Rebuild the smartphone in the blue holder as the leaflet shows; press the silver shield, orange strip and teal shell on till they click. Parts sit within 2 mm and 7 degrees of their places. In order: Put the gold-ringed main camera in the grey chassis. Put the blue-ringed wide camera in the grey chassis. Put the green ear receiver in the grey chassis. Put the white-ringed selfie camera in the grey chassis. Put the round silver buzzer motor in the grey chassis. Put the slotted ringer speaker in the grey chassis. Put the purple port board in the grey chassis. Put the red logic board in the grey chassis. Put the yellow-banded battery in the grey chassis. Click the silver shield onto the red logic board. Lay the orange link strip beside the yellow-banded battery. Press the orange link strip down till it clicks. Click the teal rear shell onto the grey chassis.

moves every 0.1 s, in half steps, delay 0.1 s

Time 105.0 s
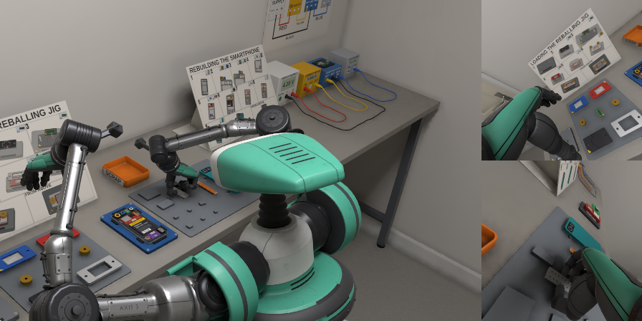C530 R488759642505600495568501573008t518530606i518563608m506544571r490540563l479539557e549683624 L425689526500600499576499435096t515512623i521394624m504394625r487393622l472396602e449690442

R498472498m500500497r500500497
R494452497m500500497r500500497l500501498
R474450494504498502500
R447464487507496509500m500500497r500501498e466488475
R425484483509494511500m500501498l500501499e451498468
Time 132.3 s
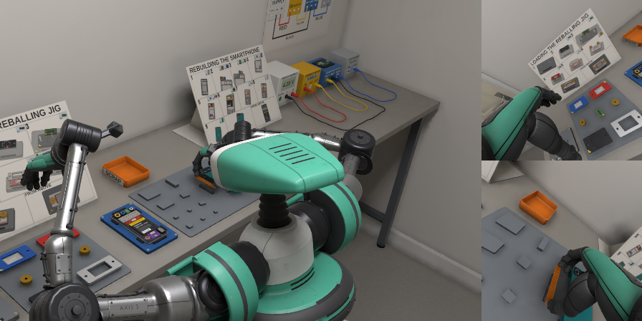C530 R506744649501600499429501570059t514509625i524586625m506581624r490542557l478542551e609696630 L425689526500600499576499435096t515512623i521394624m504394625r487393622l472396602e449690442

R450482431500502500500e449458510
R441494419e433456510
R435498412e423458509
R436500410e415454503
R436500408
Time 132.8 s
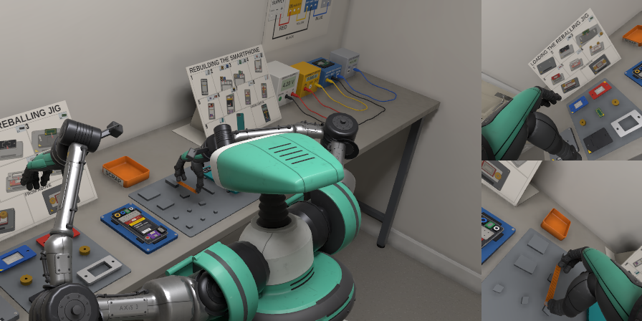C530 R490743627501600500430501571059t514509625i524586625m506581624r490543556l478542551e591685632 L425689526500600499576499435096t515512623i521394624m504394625r487393622l472396602e449690442

R436500410498502500500
R436500410
R436500410e402470477
R437500412e404470470
R441502417500502502500
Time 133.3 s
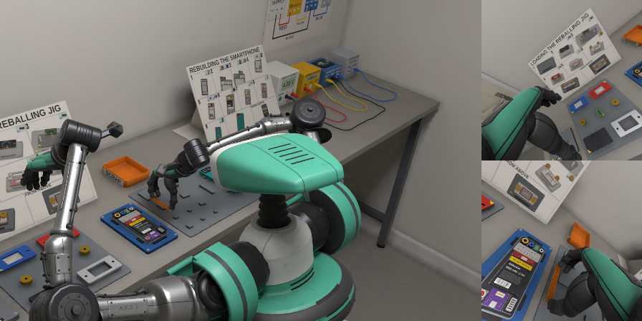C530 R473743603501600499431502572059t514509625i524586625m506581624r490543556l478542551e565676627 L425689526500600499576499435096t515512623i521394624m504394625r487393622l472396602e449690442

R452510432
R468524453
R482524476
R493520491
R500510500
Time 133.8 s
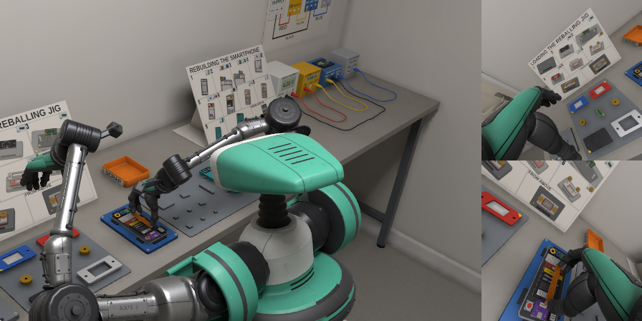C530 R466748595501600499431501573059t514509625i524586625m506581624r490543556l478542551e552677623 L425689526500600499576499435096t515512623i521394624m504394625r487393622l472396602e449690442

R502504500
hold
hold
R502502500
R504504502
R504508502
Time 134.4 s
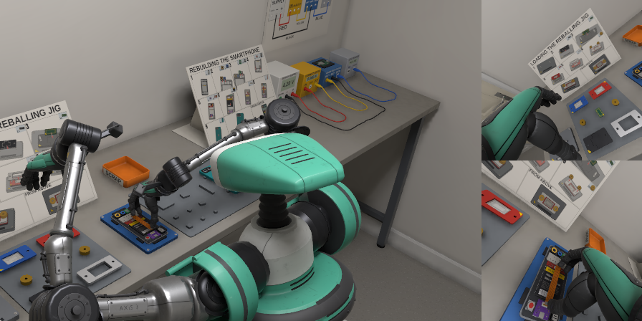C530 R467749595501600499431501573059t514509625i524586625m506581624r490543556l478542551e552678623 L425689526500600499576499435096t515512623i521394624m504394625r487393622l472396602e449690442

R504512500498500502500
R502512500
R502508500500500500500i499494500
Rt501504500i499497500m500503500r500499502l500499501
Rt501497500i499503500m500508501r500499504l501498503
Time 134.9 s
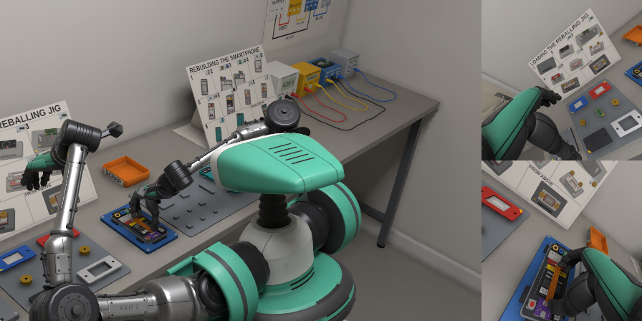C530 R467751595500600499431501573060t514509625i524586625m506582624r490542557l478541552e553679624 L425689526500600499576499435096t515512623i521394624m504394625r487393622l472396602e449690442

Rt501492500i500506500m500511501r500497507l501498507
Rt501491500i500507500m500509501r500498508
Rm500505500r500499505
Rt500498500l500500502
Rr500500501
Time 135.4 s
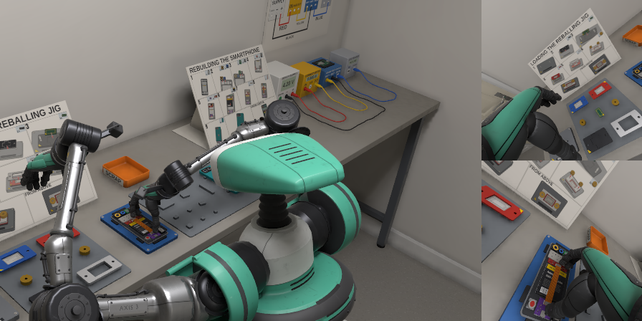C530 R467751595500600499431501573077t515501625i524593625m506593625r490540565l479539559e553679624 L425689526500600499576499435096t515512623i521394624m504394625r487393622l472396602e449690442

R500498500r500500501
R500494500
R500488500e502490496
R500484500
R500484498
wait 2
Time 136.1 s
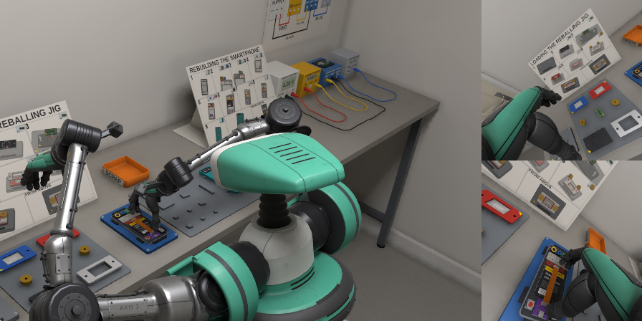C530 R467748595500600499431501573077t515501625i524593625m506593625r490540566l479539559e553677623 L425689526500600499576499435096t515512623i521394624m504394625r487393622l472396602e449690442

hold
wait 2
Rt516508501i501509498m500504500r500500502
Rt545534494i501523493m500515500r499500517l500498505
Rt557560477i502537483m499536495r496527548l497506529
Rt539578459i502537478m498552480r490578546l487540544
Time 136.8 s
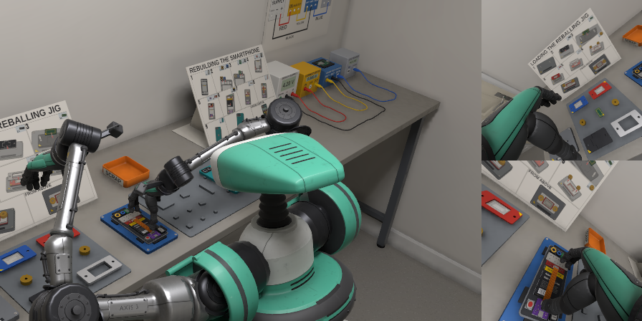C530 R467748595500600499431501573072t545518624i525608622m506602626r490539576l479538562e553677623 L425689526500600499576499435096t515512623i521394624m504394625r487393622l472396602e449690442

Rt500574454i501524483m498543478r493598517l479577524
Rt483548468r496576488l483576498
Rt481523486i500507493m500504496l494543487
Rt492504499i497494506m500492506r500511491l499511493
Rt496487509i491464523m499457520r501481512l500493506
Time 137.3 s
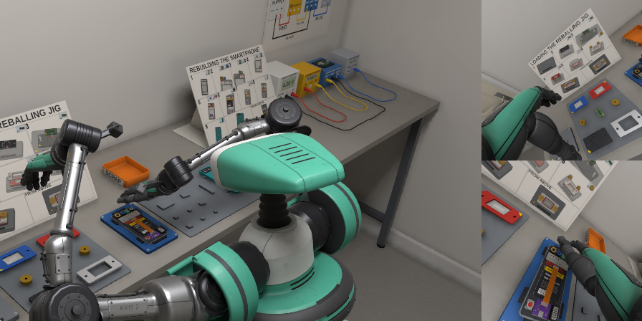C530 R467748595500600499431501573027t558602575i526640601m505648607r482640602l459617591e553677623 L425689526500600499576499435096t515512623i521394624m504394625r487393622l472396602e449690442

Rt490472513i490429528m500411504r504429514l507460514
Rt479459509i495420516m501406468r507403481l516428493
Rt469456497m502438451r506424454l517432466
Ri501474497m502479462r504468452l507461459
Rt485481496i500495499l505491475
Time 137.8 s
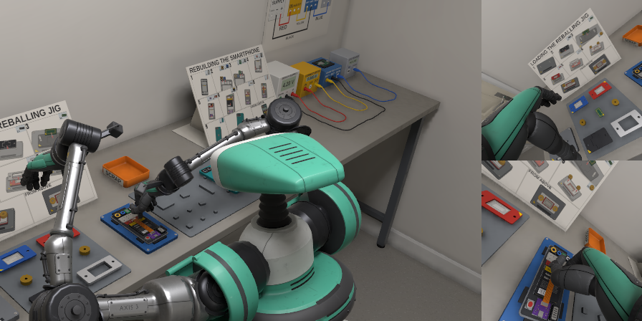C530 R467748595500600499431501573000t529552584i517553626m506544578r490540575l474538570e553677623 L425689526500600499576499435096t515512623i521394624m504394625r487393622l472396602e449690442

Rt493493497i500497499m500499496r500500492l504500493
Rr500500497l501500495
R502498500502500504500t498498498i500495499m500500499
R502498498505500508500
R502500496513500517500
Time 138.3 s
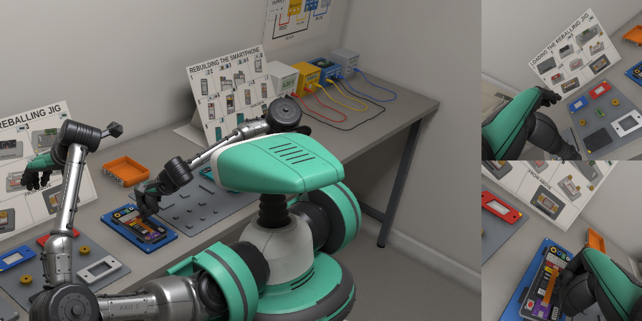C530 R467748595498600500431499572000t522545581i517550625m506543574r490540567l478538560e554677624 L425689526500600499576499435096t515512623i521394624m504394625r487393622l472396602e449690442

R503502494518502524500
R503506492516502523500
R503508494512500519500l500501500e494496495
R502512498
R500514498
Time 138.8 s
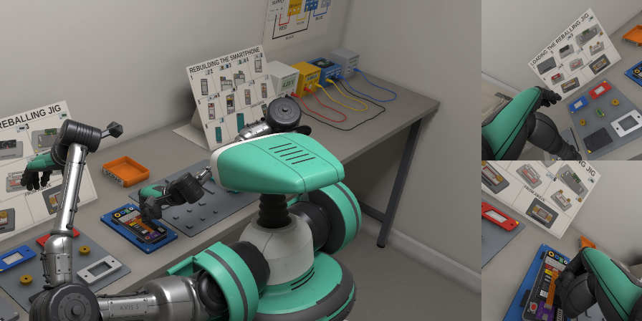C530 R467749594481597512434478571000t521544580i517547624m506544574r490540566l478539560e553676623 L425689526500600499576499435096t515512623i521394624m504394625r487393622l472396602e449690442

R500516498500500500500
R500516500
R502516500
R502518500
R502522500
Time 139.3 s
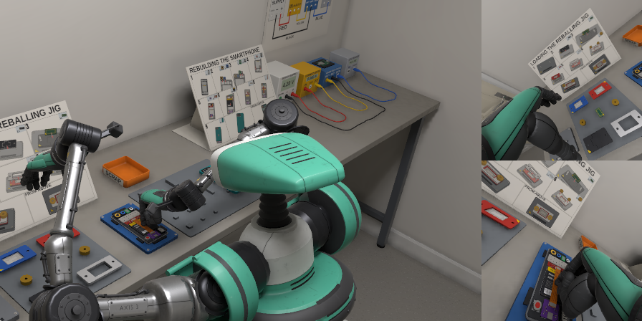C530 R467752594479597513434476571000t521544580i517546624m506544574r490540566l478539560e551678623 L425689526500600499576500435096t515512623i521394624m504394625r487393622l472396602e449690442

R502526500i500502501
R500528500i500503501
R502530500
Ri499503501
hold
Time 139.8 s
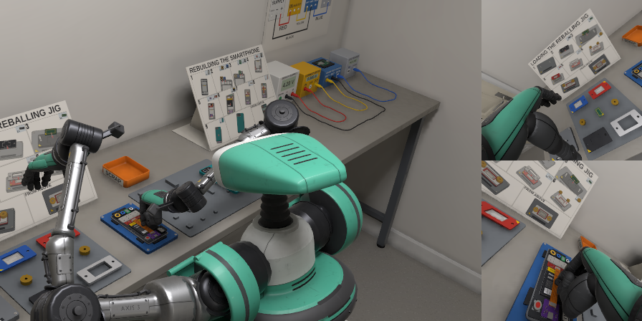C530 R467752594478597513434475571000t521544580i518547624m506544574r490540566l478539560e551678623 L426689526500600499576500435096t515512623i521394624m504394625r487393622l472396602e450690442

hold
R500530502
R500528502
R500524502
R500516502i499503501
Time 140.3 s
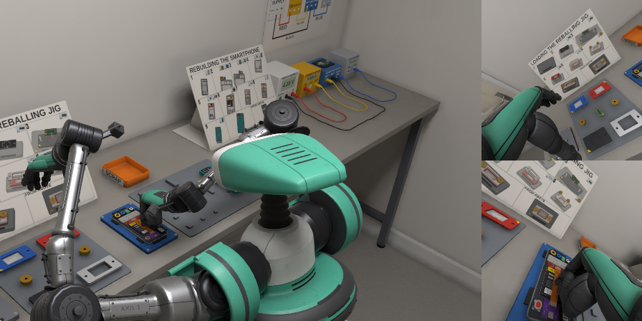C530 R467752594478597513434476571000t521544580i517547624m506544574r490540566l478539560e551678623 L426689526500600499576500435096t515512623i521394624m504394625r487393622l472396602e449690442

R502508502e500492496
R500504502e502492498
R500500500
hold
hold
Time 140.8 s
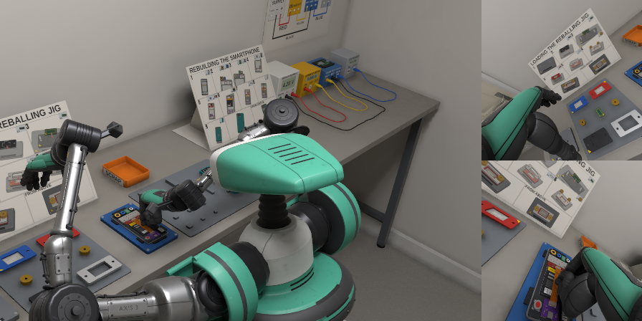C530 R467752594480597512434477571000t521544580i517549625m506544574r490540566l478539560e552677623 L425689526500600499576499435096t515512623i521394624m504394625r487393622l472396602e449690442

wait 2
Ri500501500
hold
R500502502
hold
Ri500499500
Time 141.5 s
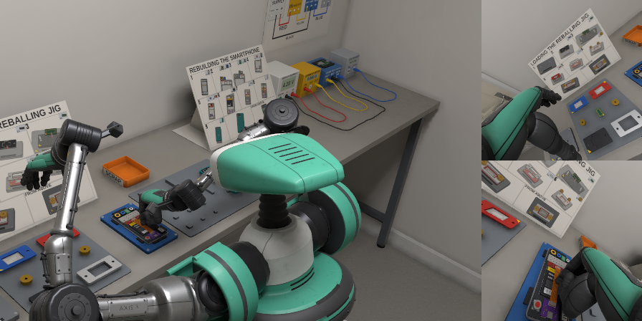C530 R467752594480597512434477571000t521544580i517549625m506544574r490540566l478539560e552677623 L425689526500600499576499435096t515512623i521394624m504394625r487393622l472396602e449690442

hold
Ri500498499
Ri500499500
R502494500
R502484500i500502501
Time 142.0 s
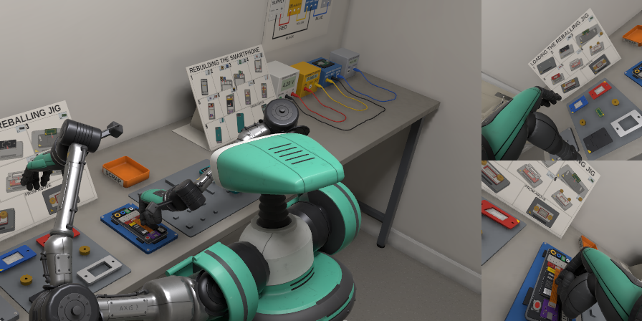C530 R467752594480597512434478571000t521544580i517548625m506544574r490540566l478539560e552677623 L425689526500600499576499435096t515512623i521394624m504394625r487393622l472396602e449690442

R500478500i500499500
R500478498i500499500
R500486500
hold
R500500500
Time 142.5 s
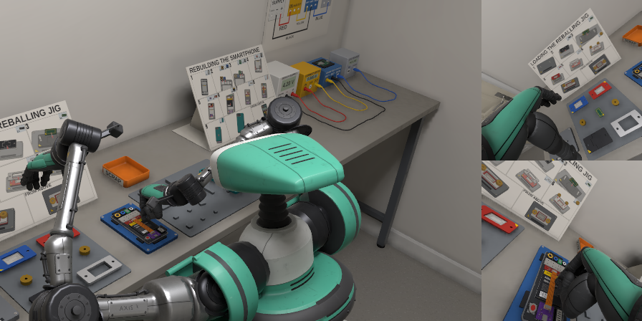C530 R467748594480597512434478571000t521544580i517547624m506544574r490540566l478539560e553676623 L425689526500600499576499435096t515512623i521394624m504394625r487393622l472396602e449690442

hold
hold
Rt500501508i499510503m500500504
Rt498492529i499525505m499504522
Rt495468542i501543503m498527543
Rt495449534i504543499m500552545l501500500
